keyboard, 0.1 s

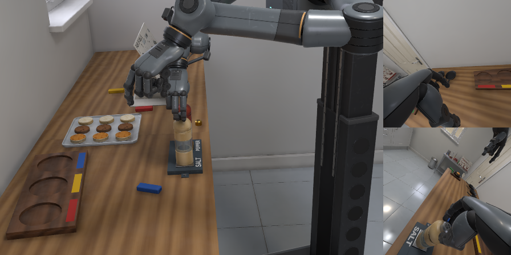R -62 575 1402, -1 100 1, -14 1 -99, 27, tips 17 25 123, 26 69 125, 6 68 124, -13 40 65. L -119 388 1058, -12 98 17, 77 -1 63, 46, tips 17 -4 124, 27 -88 125, 6 -44 75, -13 -40 66. Base. Camera 1610, -2 41 91, 100 6 0

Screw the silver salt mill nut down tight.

R> a1 w1 q10 L> x1
